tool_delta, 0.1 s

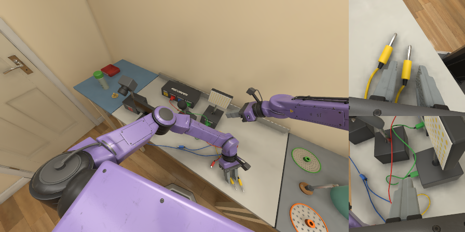R 282 498 366, -57 74 36, 64 12 76, 0. L 294 691 100, 20 77 -61, -95 0 -31, 33. Base. Camera 711, 0 81 58, 100 0 0

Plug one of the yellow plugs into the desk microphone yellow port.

R500500500 L500500500500500500467 B500500500
